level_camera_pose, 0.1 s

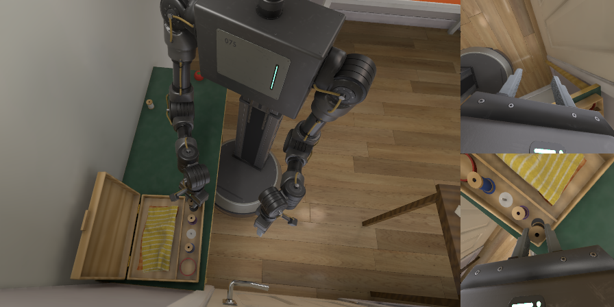R -123 1060 274, -17 97 -18, -75 -1 66, 29. L 165 1047 176, 1 98 -22, -63 -16 -76, 60. Base. Camera 1155, 3 91 42, 100 -3 0
R469765318483597482425499566029 L541762294501598478437484424060 B500500500

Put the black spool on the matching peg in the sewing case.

R470769318484597482425500566023
